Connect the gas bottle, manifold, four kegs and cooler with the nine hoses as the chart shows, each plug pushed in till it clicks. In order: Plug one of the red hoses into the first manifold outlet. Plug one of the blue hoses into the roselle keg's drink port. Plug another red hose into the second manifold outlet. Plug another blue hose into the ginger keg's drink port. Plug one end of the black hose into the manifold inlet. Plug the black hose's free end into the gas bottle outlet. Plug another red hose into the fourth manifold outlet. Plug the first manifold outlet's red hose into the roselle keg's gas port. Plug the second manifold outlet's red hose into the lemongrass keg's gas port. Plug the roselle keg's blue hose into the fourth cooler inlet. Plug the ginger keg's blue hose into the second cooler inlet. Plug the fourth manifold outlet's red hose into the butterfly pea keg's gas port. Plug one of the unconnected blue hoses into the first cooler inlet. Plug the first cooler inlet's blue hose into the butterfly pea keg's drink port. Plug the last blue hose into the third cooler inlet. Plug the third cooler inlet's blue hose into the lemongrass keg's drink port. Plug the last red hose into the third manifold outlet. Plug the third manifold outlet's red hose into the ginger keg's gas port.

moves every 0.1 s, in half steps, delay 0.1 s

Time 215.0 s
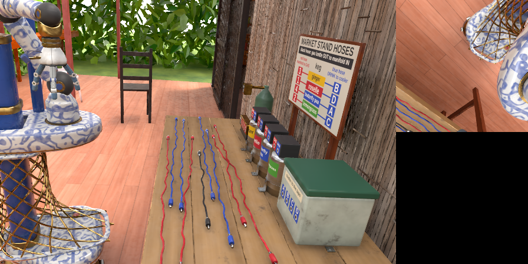C521 R372571515500600500467500594142t500418647i571541647m429541647e309509567

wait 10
R502500501t500506500i495497500m505497500
R503502503t500512500i490494500m510494500
R503502503t500511500i490494500m510494500
Rt500509499i491495499m509495499
Rt500506500i491495500m509495500
Rt500505500i490495500m510495500
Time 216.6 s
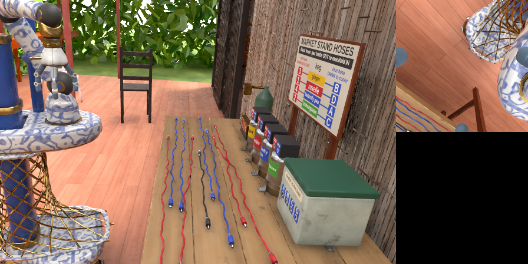C521 R372572516500600500467500594119t500432647i558533647m442533647e309509567

Rt500506500i490494500m510494500
Rt500507500i490494500m510494500
Rt500508500i490494500m510494500e509494510
Rt500508500i490494499m510494499e515488519
Rt500508500i490494496m510494496
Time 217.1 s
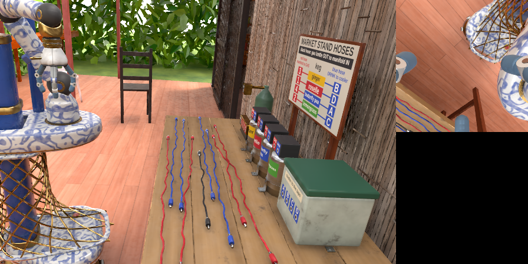C521 R372572516500600500467500594093t500441647i545526647m455526647e310508567

Rt500508500i490494491m510494491
Rt500509500i489494487m511494487
Rt500510497i490494490m510494490
Rt500512492i490494494m510494494
Rt500512489i491495498m509495498
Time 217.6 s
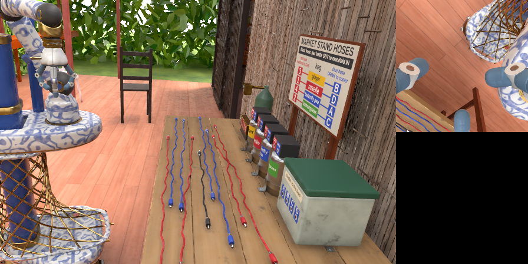C521 R372572516500600500467500594055t500456645i527516634m473516634e311507569

Rt500512489i495497499m505497499 B501500499
Rt500510493i495497500m505497500 B507499494
Rt500508497 B516497486
Rt500506499 B526496478
Rt500505500 B534494471
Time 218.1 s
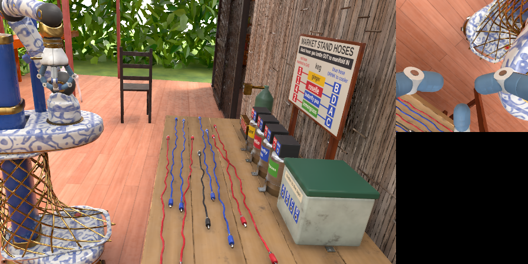C521 R374572516500600500469500595032t500472633i519511633m481511633e314507570

Rt500504500 B540493466
Rt500504500 B545491462
B549491458
B551490456
B549491458
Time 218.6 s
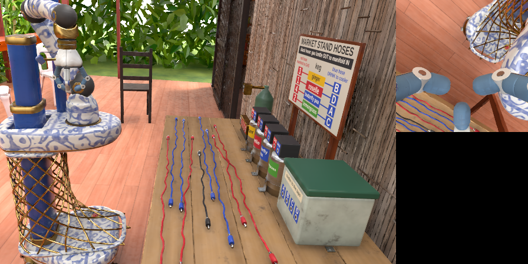C521 R387572514500600500481500598026t500479633i518510633m482510633e335507575

B546491461
B541493465
B534494471
B526496478
B517497486
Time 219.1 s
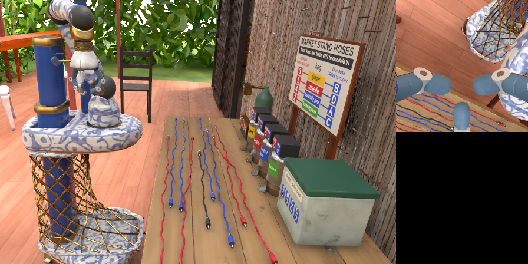C521 R402572509500600500496500600025t500479633i518510633m482510633e359507578

hold
hold
hold
hold
hold
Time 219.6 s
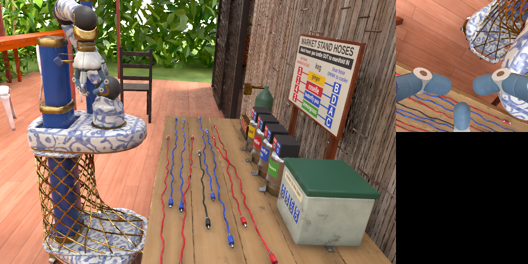C521 R403572509500600500497500600025t500479633i518510633m482510633e361507578

hold
E502500
E519501
E548503
E580505
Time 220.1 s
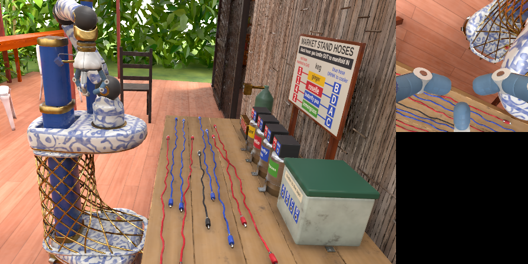C521 R403572509500600500497500600025t500479633i518510633m482510633e361507578

E599506
E599506
E577505
hold
hold
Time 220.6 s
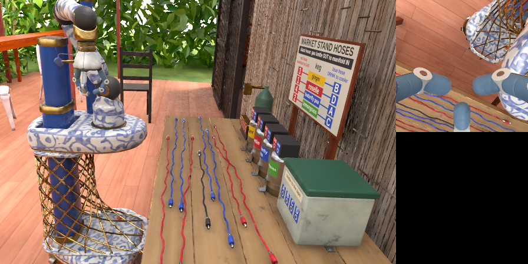C521 R403572509500600500497500600025t500479633i518510633m482510633e361507578

hold
hold
hold
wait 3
R508498502
R520492505498498500500
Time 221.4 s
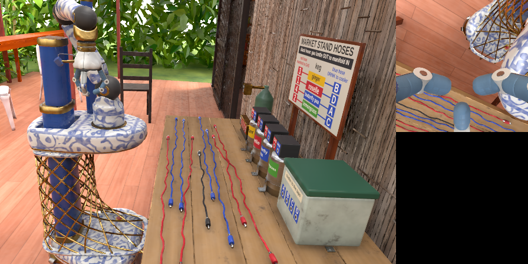C521 R403572509500600500497500600025t500479633i518510633m482510633e361507578

R534488509496496500500
R548484514496494498500
R565480520494492498500e520490501
R577478528494490498500e526488503
R591478541494488498500e528488503
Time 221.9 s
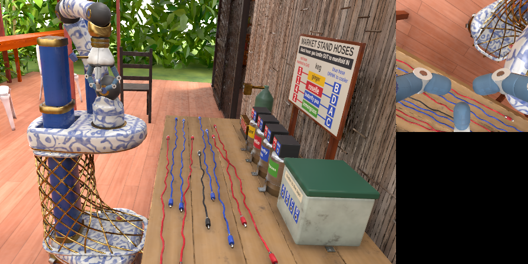C521 R416568512500600496492504600025t500479633i518510633m482510633e364506578

R600478553494486498500e528488503
R610480571494482498500e532486505
R615486586496480496500e534486507
R617492604496480496500e538488509
R612498625498478498500e540488509
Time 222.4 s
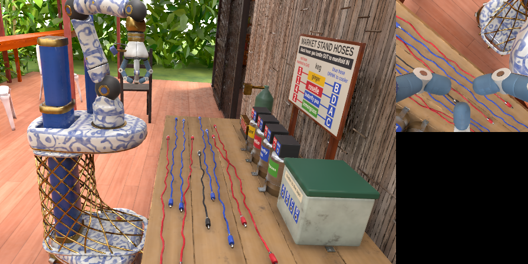C521 R444563529502599490478510597025t500479633i518510633m482510633e373502579

R605508647502474500500e542488511
R593518667504474502500e542490513
R578530684508474502500e546492513
R577546708516478499500e556490514
R604568743538492487500e586488513
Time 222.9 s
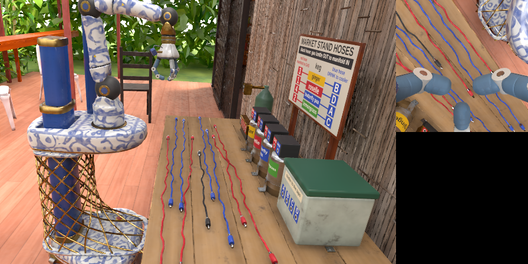C521 R471569578503600493455507589025t500479633i518510633m482510633e388499583

R638580760561518478500e614494510
R654574749579544477500
R651554721588566483500
R640538692590580491500e620524494
R635534662588592503500e620534488
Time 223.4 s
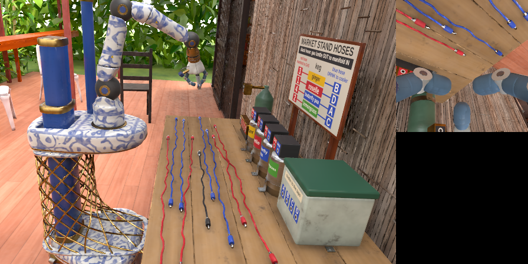C521 R505585635523588542486461591025t500479633i518510633m482510633e416499585

R628534618585602517500e618544484
R615546580577608530500e616554482
R597562543569612538500
R573580518562612548500e607574469
R540596505554610560500e603584467
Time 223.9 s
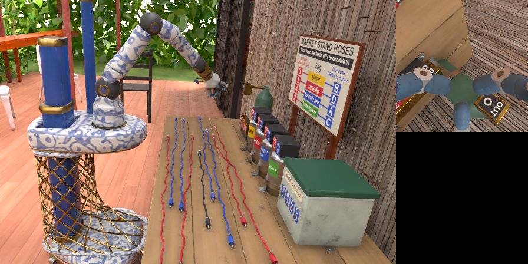C521 R537600660558564551568428513025t500479633i518510633m482510633e451515582

R508602504548604571500e599592463
R486590504546592575500e585594461
R474574505546580577500e567590458
R472556503544568575500e553588454
R472538501540560573500e542584451
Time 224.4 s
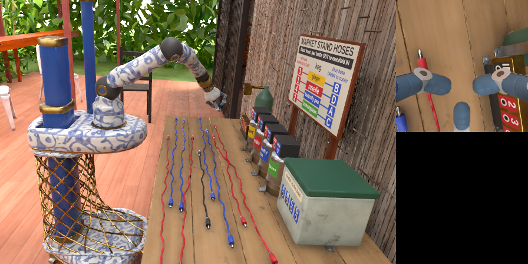C521 R534621661546581537576487436025t500479633i518510633m482510633e469534574

R470524501536554569500e535582453
R470512501534546565500e524576451
R472502499532538559500e519570457
R476494499528532553500e513562464
R480490499524524547500e509554472
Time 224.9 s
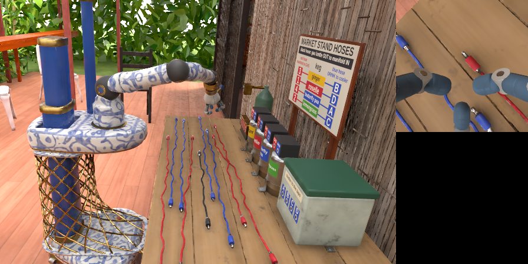C521 R525625662514585550531544416025t500479633i518510633m482510633e477554562

R484486501519518539500e505546476
R488486498515514530500e503536482
R492490498511508520500
R496494498506504512500
hold
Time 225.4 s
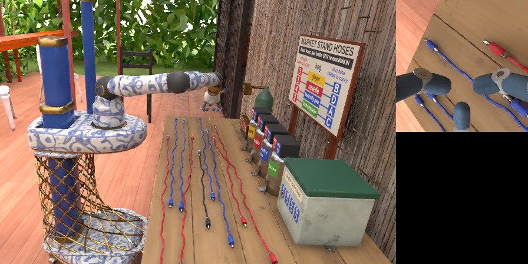C521 R521622662499579561504561421025t500479633i518510633m482510633e478565556

hold
R500500500500500500500
hold
R502502500
R516510501
R532522501
R548536502
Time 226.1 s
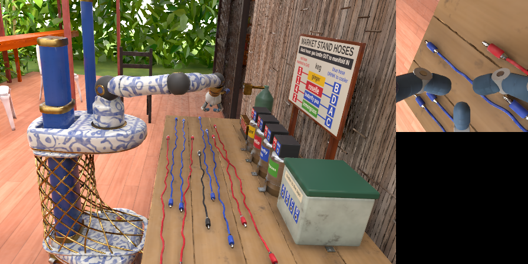C521 R524623662498579561503561421025t500479633i518510633m482510633e479566556

R556544502
R550552500500502500500
R540556501
R524552501
R510542500
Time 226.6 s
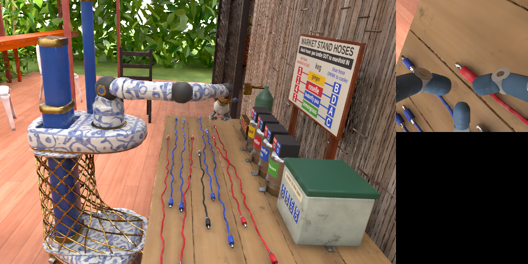C521 R536636662497579561502562421025t500479633i518510633m482510633e482577564

R502522500
hold
R500500500
hold
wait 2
R490510506t500501500i499500500m501500500
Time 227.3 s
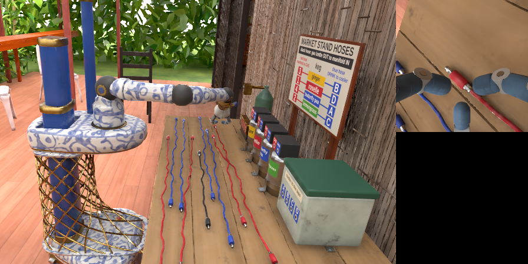C521 R537640662498579561502562421025t500479633i518510633m482510633e483580565

R480520515
R477530517500498500500
R480532515
R486530510
R494524504
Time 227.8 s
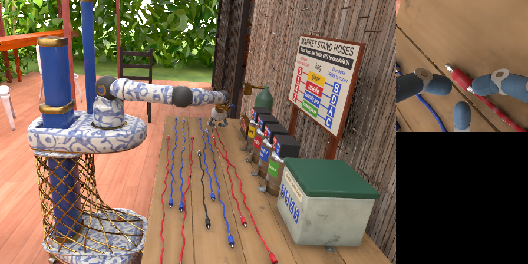C521 R532646665497579561503561421024t500480633i517510633m483510633e483582565

R498516500
hold
hold
hold
hold
